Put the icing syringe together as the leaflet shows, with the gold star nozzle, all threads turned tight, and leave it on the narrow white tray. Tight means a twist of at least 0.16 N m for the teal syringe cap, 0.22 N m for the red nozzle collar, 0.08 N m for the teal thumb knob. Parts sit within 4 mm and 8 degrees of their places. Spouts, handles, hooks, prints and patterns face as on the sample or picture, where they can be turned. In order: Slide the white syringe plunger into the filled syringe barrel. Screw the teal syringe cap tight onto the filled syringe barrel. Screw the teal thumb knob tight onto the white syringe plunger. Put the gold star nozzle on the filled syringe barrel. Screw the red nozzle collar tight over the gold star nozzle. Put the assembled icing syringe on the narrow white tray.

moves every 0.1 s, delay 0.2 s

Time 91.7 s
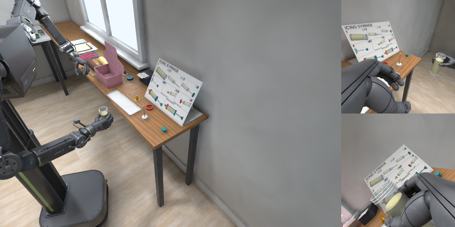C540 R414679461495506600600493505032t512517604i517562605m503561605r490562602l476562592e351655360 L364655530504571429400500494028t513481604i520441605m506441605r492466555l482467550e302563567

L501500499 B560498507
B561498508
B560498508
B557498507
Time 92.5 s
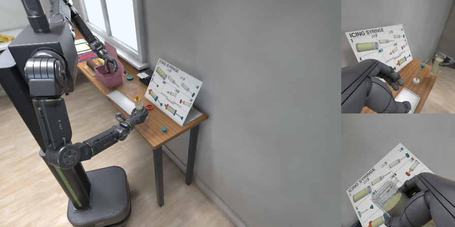C540 R460680475491507599599494509032t512517604i517562605m503561605r490562602l476562592e399655371 L408656542506571429400499491028t513481604i520441605m506441605r492466555l482467550e341563576

hold
hold
hold
hold
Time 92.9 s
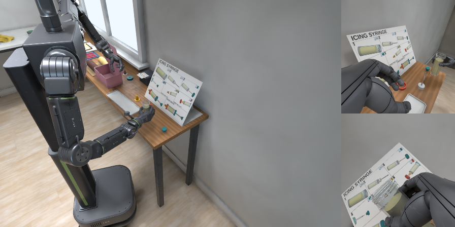C540 R467680478490507599599494510032t512517604i517562605m503561605r490562602l476562592e409655374 L414656544507571429401499490028t513481604i520441605m506441605r492466555l482467550e349563578

Rr500495499
hold
hold
hold
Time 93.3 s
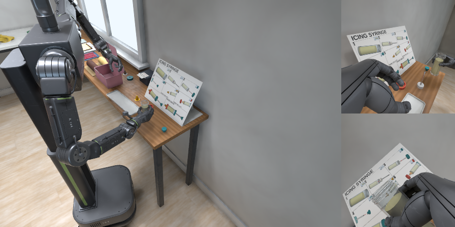C540 R466680477490507599599493510032t512517604i517562605m503561605r490562602l476562592e409655374 L413656544507571430401500490028t513481604i520441605m506441605r492466555l482467550e349563578

hold
R498504498
R499511499
R500519499501500500500
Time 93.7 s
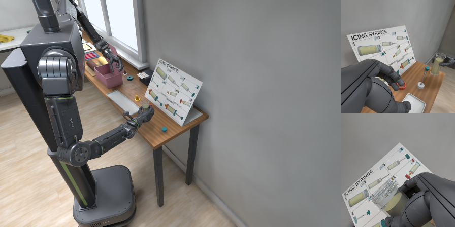C540 R466680477490507599599493510032t512517604i517562605m503561605r489562602l476562592e409655374 L413656544507571429401500490028t513481604i520441605m506441605r492466555l482467550e349563578

R500525499
R500529499502500500500
R499529499
R499526499
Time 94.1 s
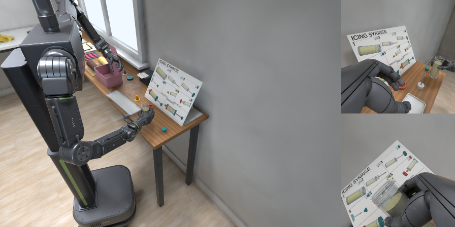C540 R466686478490506599599493510032t512517604i517562605m503561605r489562602l476562592e410656376 L413656544507571429401500490028t513481604i520441605m506441605r492466555l482467550e349563578

R499521499
R499514499500499500500
hold
hold
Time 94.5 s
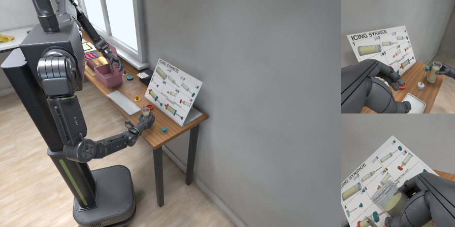C540 R466694478490504599599493510032t512517604i517562605m503561605r489562602l476562592e412657380 L413656544507571429401500490028t513481604i520441605m506441605r492466555l482467550e349563578

R499500498500500500500
hold
hold
R499500499
R500502499
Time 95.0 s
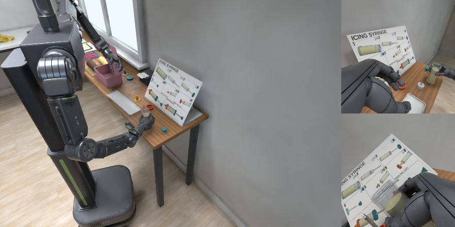C540 R466696478490504599599493511032t512517604i517562605m503561605r489562602l476562592e413657381 L413656544507571429401500490028t513481604i520441605m506441605r492466555l482467550e349563578

R500503499
R500504499
R499505499
R499505499
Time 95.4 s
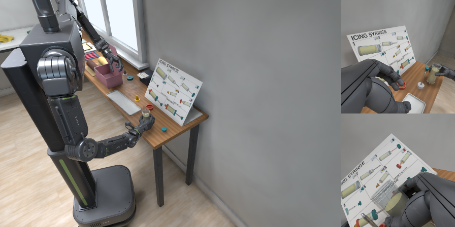C540 R466696478490504599599493511032t512517604i517562605m503561605r489562602l476562592e413657381 L413656544507571429401500490028t513481604i520441605m506441605r492466555l482467550e349563578

hold
R499502499
R499499499
hold
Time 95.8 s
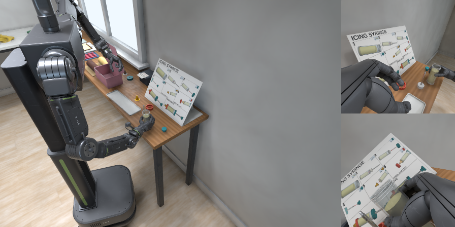C540 R466697478490504599599493511032t513517604i517562605m503561605r490562602l477562592e413658382 L413656544507571429401500490028t513481604i520441605m506441605r492466555l482467550e349563578

hold
hold
hold
hold
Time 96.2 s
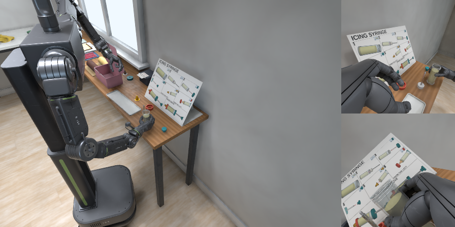C540 R466697478490504599599493511032t512517604i517562605m503561605r490562602l477562592e413658382 L413656544507571429401500490028t513481604i520441605m506441605r492466555l482467550e349563578

Rt500518496i500490498m500495499r500497500l501499500
Rt501500500i500499500m500499500r500499500l501500500
Rt500499500i500501500m500501500r500501500l500501500
Rt500499500i500502500m500502500r500502500l500502500
Ri500502500m500502500r500503500l500503500
Rt500499500i500503500m500503500r500503500l500503500
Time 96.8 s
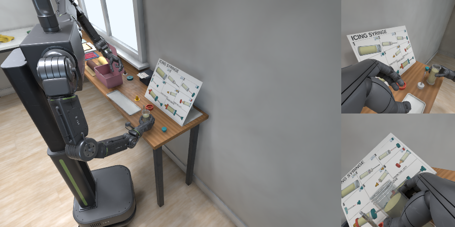C540 R466697478490504599599493511036t513513604i517563605m503562605r489563602l477563592e413658382 L413656544507571429401500490028t513481604i520441605m506441605r492466555l482467550e349563578

Rt500493500i500508500m500508500r500508500l500509500
Rt500487500i500513500m500513500r500513500l500510500
Rt500486500i500514500m501515500r500514500l501512498
Ri500509500m501509500
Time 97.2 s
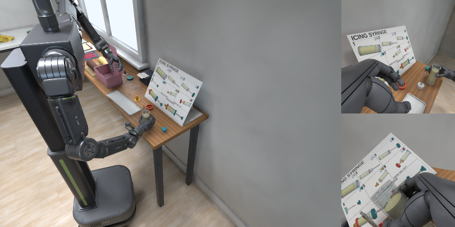C540 R466697478490504599599493511047t513509604i517569605m503569605r489569602l476570592e413658382 L413656544507571429401500490028t513481604i520441605m506441605r492466555l482467550e349563578

Rt500496500l500506498
Rm500501500
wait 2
R499500503500500501500t500498500i500502500m500502500r500502500l500503499
R499500508499500502500
R498501513498500503500m500502500
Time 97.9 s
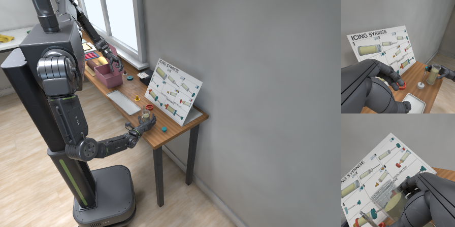C540 R466697478490504599599493511070t513498605i517581605m503580605r489581602l477580590e413658382 L413656544507571429401500490028t513481604i520441605m506441605r492466555l482467550e349563578

R498501516497500504500
R498501516496501504500
R498501514
R498500509498500502500
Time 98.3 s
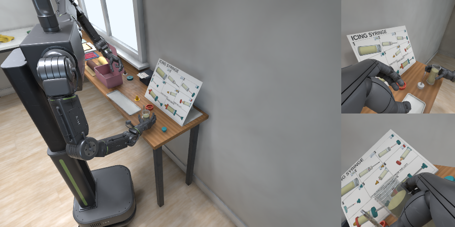C540 R465698481490506599599496511074t513496604i518583605m503582605r489583602l477583588e413658384 L413656544507571429401500490028t513481604i520441605m506441605r492466555l482467550e349563578

hold
hold
Rt500503500i500498500m500497500r500497500l500499500
Rt500505500i500495500m500495500r500495500l500498501
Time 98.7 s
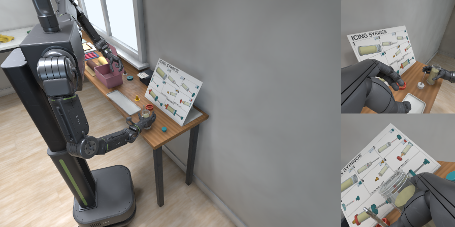C540 R465698485490508599599499510074t513496604i518583605m503583605r489583602l477583588e412659386 L413656544507571429401500490028t513481604i520441605m506441605r492466555l482467550e349563578

Rt500505500r500495500
Rt500505500i500496500m500495500r500495500l500496502
Rt500505500i500496500m500495500r500495500l500498501
Rt500505500i500496500m500495500r500495500l500496501
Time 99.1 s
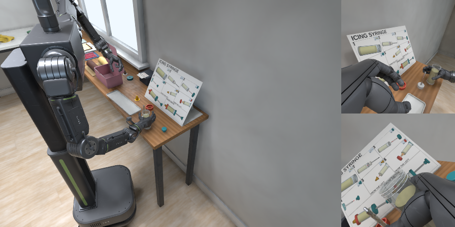C540 R465698485490508599599500511064t513501605i517578605m503578605r489578602l477582589e412659386 L413656544507571429401500490028t513481604i520441605m506441605r492466555l482467550e349563578

Rt500504500i500496500m500495500r500495500l500496502
Rt500504500i500496500m500495500r500495500
Rt500504500i500496500m500495500r500495500l500493501
Rt500504500i500496500m500495500r500495500
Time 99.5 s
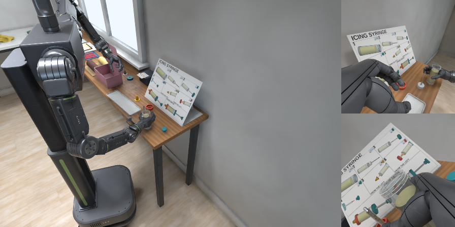C540 R465698485490508599599500511054t513506605i517574605m504573605r489572602l477577591e412659386 L413656544507571429401500490028t513481604i520441605m506441605r492466555l482467550e349563578

Rt500504500i500496500m500495500r500495500l500495500
Rt500504500i500495500m500495500r500495500l500496500
Rt500504500i500495500m500495500r500495500l500496500
Rt500504500i500495500m500495500r500495500l500496500
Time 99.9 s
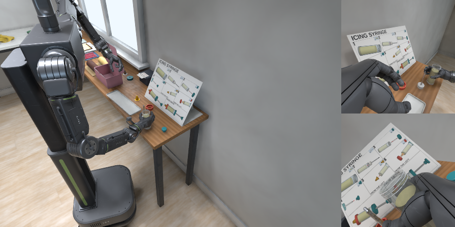C540 R465698485490508599599500511043t513511605i517568605m504566605r489565602l477569592e412659386 L413656544507571429401500490028t513481604i520441605m506441605r492466555l482467550e349563578

Rt500504500i500495500m500495500r500495500l500496500
Rt500504500i500494500m500495500r500495500l500496500
Rt500504500i500494500m500495500r500495500l500496500
Rt500505500i500494500m500495500r500495500l500496500
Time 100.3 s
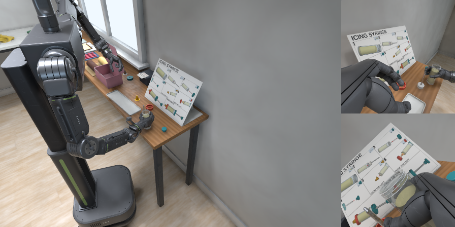C540 R465698485490508599599500511032t513515605i517562605m504559605r489559602l477564592e412659386 L413656544507571429401500490028t513481604i520441605m506441605r492466555l482467550e349563578

Rt500505500i500494500m500495500r500495500l500495500
Rt500502500i500494500m500495500r500495500l501500500
Rt500499500i500499500m500495500r500495500l500502500
Rm500494500r500495500
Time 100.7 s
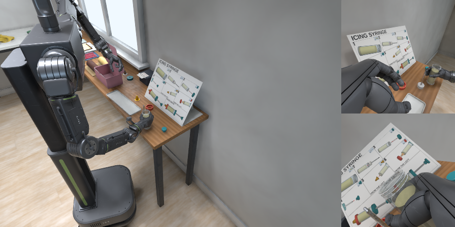C540 R465698485490508599599499511021t513520605i517555606m504553605r489553602l477559592e412659386 L413656544507571429401500490028t513481604i520441605m506441605r492466555l482467550e349563578

Rm500494500r500495500
Rm500494500r500495500
Rt500503500i500498500m500498500
Rt501517496i500491497m500498498l500499500
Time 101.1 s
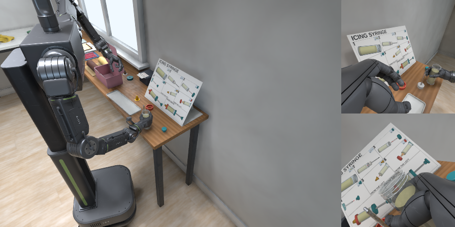C540 R465698485490508599599500510019t513519605i517554606m504547606r489548602l477561592e412659386 L413656544507571429401500490028t513481604i520441605m506441605r492466555l482467550e349563578

Rt503530489i500484494m500495496r501496498
Rt504535483i499481492m500492495r501494497l500498500
Rt503526488i499485494r501492496l500498500
Rt501521490i500488495m500497498l501497500
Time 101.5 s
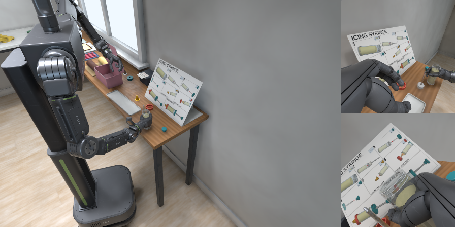C540 R465698485490508599599500510001t514531601i518547603m504541603r490544602l477561592e412659386 L413656544507571429401500490028t513481604i520441605m506441605r492466555l482467550e349563578

Rt501520491i501490496m501500500r501496498l501496499
Rt501522490r501497499l500498500
hold
hold
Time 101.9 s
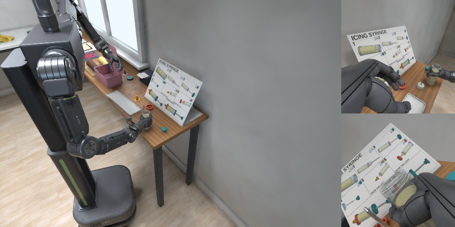C540 R465698485490508599599499510000t515532601i517544602m504537601r490540600l477558592e412659386 L413656544507571429401500490028t513481604i520441605m506441605r492466555l482467550e349563578

R500492499 L504504498502502499500
R500484499t500523489i500491497m500499499r500498499l501498500 L511510497504504499500
R500470499 L521518495507506498500
R500459499499500500500 L531525490510507497500
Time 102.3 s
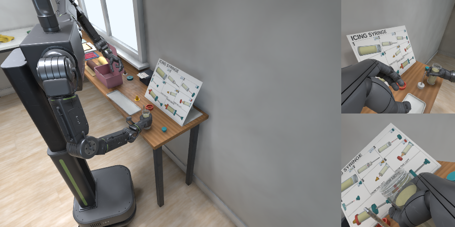C540 R465697485490508599599500510000t515531601i516544601m504538601r490541600l477558592e412659386 L414656544507571430400500491028t513481604i520441605m506441605r492466555l482467550e350564578

R503449499497499498500 L542530480512506495500
R508444500494498495500 L549532469513503494500
R517440500487496489500t500522490i501491497 L553530457512499494500
R526439501481496484500 L552527448511494495500
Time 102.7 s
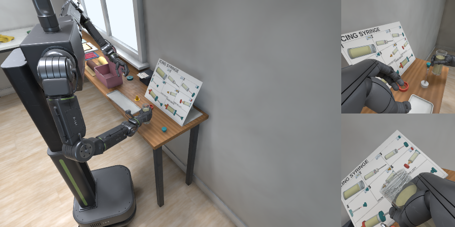C540 R466685485489511599599499511000t514531601i516545602m504538600r490541600l477557592e410658381 L424665540504578437400504498028t513481604i520441605m506441605r492466555l482467550e354574582

R537439499475497478500 L551523441509491497500
R544444498472500475500 L550521438507489500500
R550454495471505472500e540492506 L546521436505487502500
R552466493472510470500e531496514 L542520435504486504500
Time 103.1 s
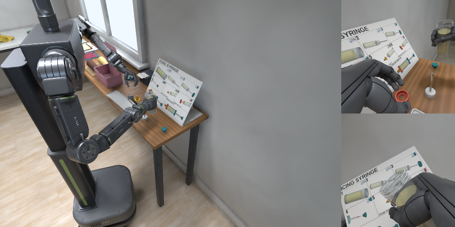C540 R474666486489533594597485516000t514531601i518545602m504538600r490541600l477557592e416655377 L441675525511584446401509494028t512481604i520441605m506441605r492466555l482467550e359599583

R551479491476514470500 L535518439503487506500
R547489490481515471500i499492497m500498499 L529515446502488506500
R540497490486515474500 L521512458501491505500
R532502491490514478500 L514509470501494504500
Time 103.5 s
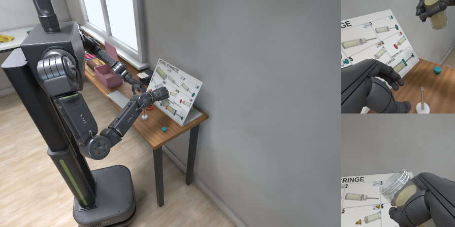C540 R492657484514559579590459515000t514531601i518545602m504537600r490541600l477557592e427654380 L454681506514586452402504480028t512481604i520441605m506441605r492466555l482467550e369627573

R523504493493511483500t500522491i499492498 L508505482
R515504496496508488500 L503502491500498501500
R508503497
Ri500490496r500499500l500498499
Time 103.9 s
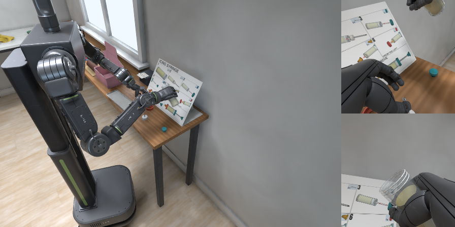C540 R503657481537562570580441510000t514531601i517545602m505537600r490541600l477557592e424657388 L459684496513587453404500473028t513481604i520441605m506441605r492466555l482467550e376640563

R500500499m499501501l500499499
hold
Ri500492498m500499500r500497499
Rt500522491m500498498
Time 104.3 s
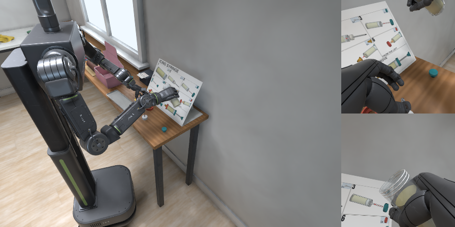C540 R505657480543560567577437507000t514531601i517545602m504537601r490541600l477556591e422659391 L460685496514587453404500472028t513481604i520441605m506441605r492466555l482467550e377641562

hold
hold
L499499500
R498499500499500500500
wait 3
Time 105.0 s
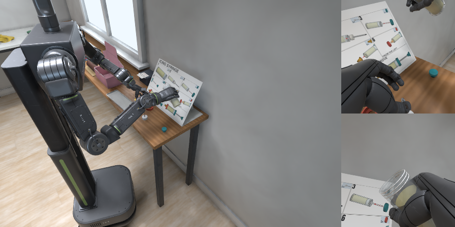C540 R505658480543561567577437508000t513530601i518547603m504536599r489541600l477557591e422659392 L460685496513587453404500472028t513481604i520441605m506441605r492466555l482467550e376641563

hold
L498507500
Rt500521492i499490496m500498499 L497516500
L497527500
L498534499
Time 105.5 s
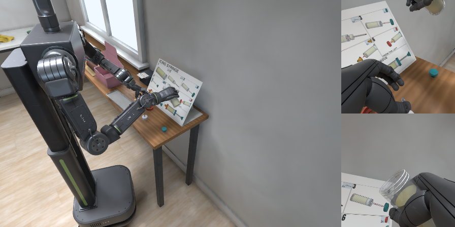C540 R505658480543561567577437508000t513530601i518547603m504536599r489541600l477557591e422659392 L459686496513587453404500472028t513481604i520441605m506441605r492466555l482467550e376641562

Rt500522491i499492497m501498498 L499539499
L499540499
L498539500
L499534500
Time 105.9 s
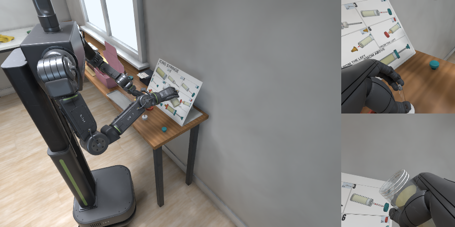C540 R505658480543561567577437508000t513530601i518545602m504536599r489541600l477556591e422659392 L459696496513587453404500473028t513481604i520441605m506441605r492466555l482467550e375644560

L498527500
L499520499
R499499499 L499512499
Ri499493498l500499500
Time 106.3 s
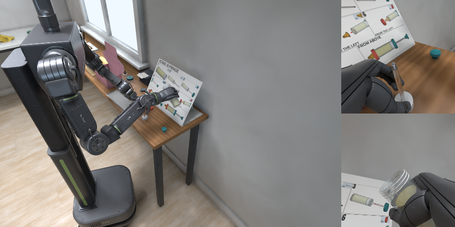C540 R505658480543561567577437508000t513530601i518545602m504536599r489541600l477556591e422659392 L459707496513587453404500473028t513481604i520441605m506441605r492466555l482467550e374647555

hold
Lt500497500i500502500m500503500
Lt500495500i500504500m500505500
Li500504500
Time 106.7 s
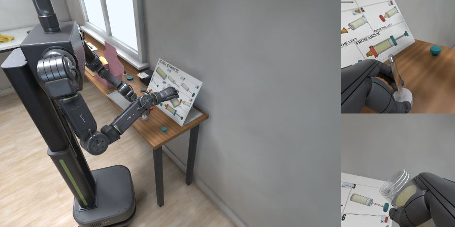C540 R505658480543561567577437508000t513530601i517546603m504536599r489541600l476556591e422659392 L459710496514587453404500472027t513481604i520441605m506441605r492466555l482467550e374648554

Lt500496500i500504500m500505500
Lt500496500i500504500m500505500
Lt500496500i500504500m500505500
Lt500496500i500504500m500505500
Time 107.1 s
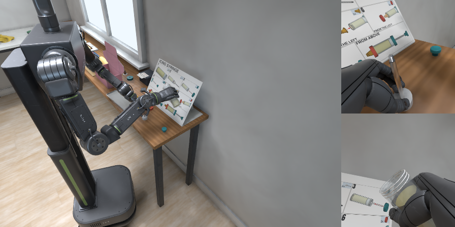C540 R505658480543561567577437508000t513530601i517546603m504536599r489541600l476556591e422659392 L459710496514587453404500472017t513475604i520446605m506447605r492466555l482467550e373648554

Lt500496500i500505500m500505500
Lt500496500i500505500m500505500
Lt500496500i500505500m500506500
Rt500521492m500497498r501498500l500499500 Lt500501500i500505500m500501500
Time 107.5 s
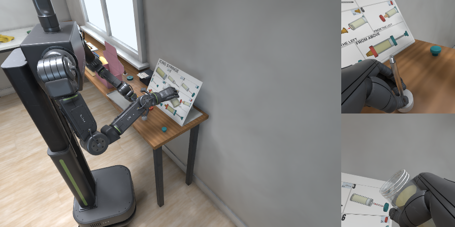C540 R505658480543561567577437508000t513530601i517546603m504536599r489541600l476556591e422659392 L459710496514587453404500472006t513471605i520451605m506453605r492466555l482467550e373648554

Li500505500
Lt500492498i499502499m499504498
Lt501485496i499503498m499507497r500500498l501499498
Lt501485495m499507497
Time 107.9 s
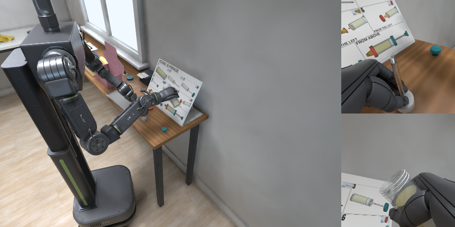C540 R505658480543561567577437508000t513530602i517546603m504535598r490542601l476556591e422659392 L459710496514587453404500472004t513472605i520456606m506454606r492466555l482467550e373648554

Li499504498m499508497r500500497
Lt501488496i499505498m499508496l500500498
Lr500500498
Lt501487495m500509495r500500498l500500498
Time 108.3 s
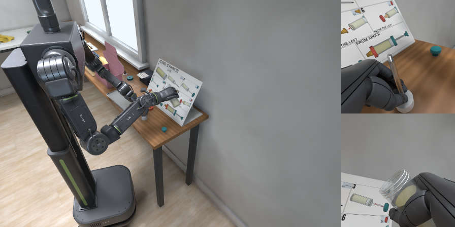C540 R505658480543561567577437508000t513530602i517546603m504535598r490542601l476556591e422659392 L459709496514587453404500472001t513468604i520455605m505455606r492466553l482466548e373648554

Lt501489496r500500498l500500498
Li499503499r500500498
L499496500r500500498l500499498
L499489500e504495507
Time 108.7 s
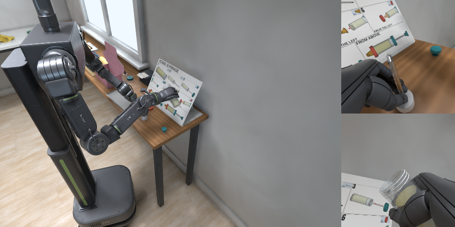C540 R505658480543561567577437508000t513530602i517546603m504535598r490542601l476556591e422659392 L459710496514587453404500472000t513469604i520456605m506455606r492466551l482466545e373648554

L499477500
L499465499i499504498m498508496r500499499l500499499
L501455499499500499500
L504449499497500498500t500487495i498505498m499509495r500499499
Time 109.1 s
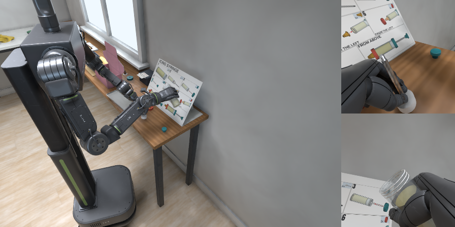C540 R505658480543561567577437508000t513530602i517546603m504535598r490542601l476556591e422659392 L459706496513587453404500472000t513468604i520456605m506455606r492466549l482465544e374647555

L510444499493500494500t500486495m499510495r500499499
L518439499487500488500t500485494i498506497
L525434499482499484500m499511494e502488513
L530430499479499481500r499499499e503491509
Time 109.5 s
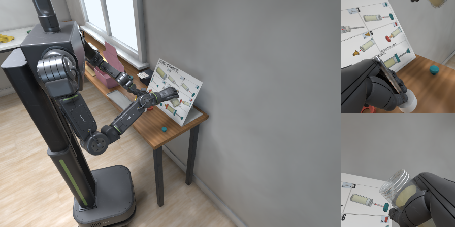C540 R505658480543561567577437508000t513530602i517546603m504535598r490542601l476556591e422659392 L461689496517585450404502472000t513467604i519456605m504456606r492465547l482465543e375643560

L532428499477498480500i499506498e505495505
L533428499477498479500
L533429498476498479500
L532430498477499479500
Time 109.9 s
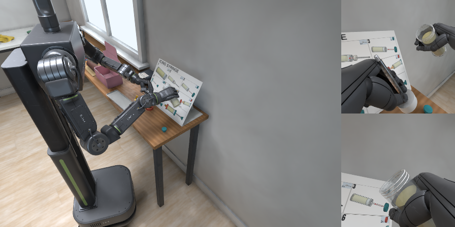C540 R505658480543561567577437508000t513530602i517546603m504535598r490542601l476556591e422659391 L471667495533567433406515469000t514467604i520456605m505456606r491464547l482465543e375640564

Ri501493498r500496498l500499500 L531438495479499481500t498485494
L531451491482499484500
L527470486486499488500
Rt501522492r501498499 L521488484
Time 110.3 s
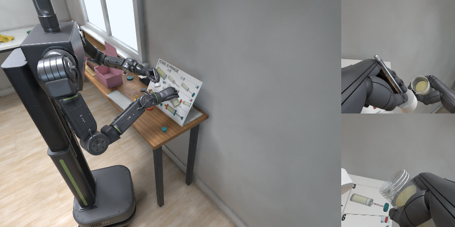C540 R505658480543561567577437508000t513530602i518546603m504535598r490541601l476556591e422659391 L482645494545540420411526463000t514467604i520456605m505456606r491464547l482465543e379642561

L513499486
L506503491
hold
L499500498t497486495
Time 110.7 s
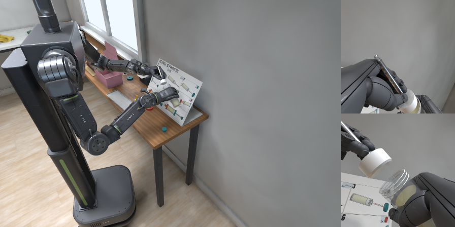C540 R505658480543561567577437508000t513530602i518546603m504535598r490541600l477556591e422659391 L489639490548528417413529459000t514467604i520456605m505456606r491464547l482465543e384648554

hold
hold
L498499499500498499500
L498500499501496497500t499485494i499504498
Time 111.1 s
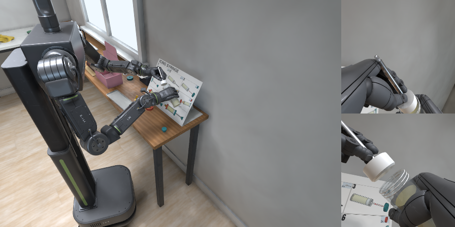C540 R505658480543561567577437508000t513530602i518547603m504535598r490541600l477556591e422659391 L490640489549528417414529459000t513468604i520456605m505456606r491464547l482465543e385649552

L498500498502493496500
L497500497503491494500
L497500496503489493500
L497501496503489493500
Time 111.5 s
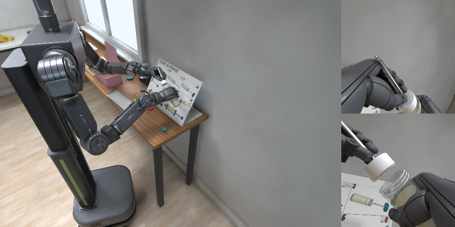C540 R505658480543561567577437508000t513530602i518547603m504535598r490541600l477556591e422659391 L490640489553528420416532456000t512467604i520456604m505455606r491464547l482465543e383651549

L497501497503490494500m499512493
L498501498502493496500
hold
L499500499501498499500m497511493
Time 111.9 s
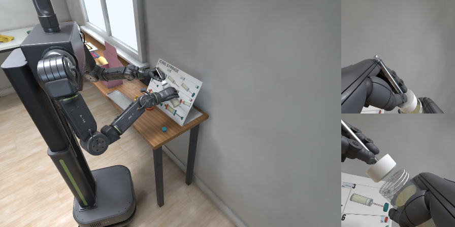C540 R505658480543561567577437508000t513530602i518547603m504535598r490541600l477556591e422659391 L490640488564526428425540448000t512467604i520456604m507455606r491464547l482465543e378658537

L499500500
hold
hold
Rt501522491i499493498m500497497l501498500
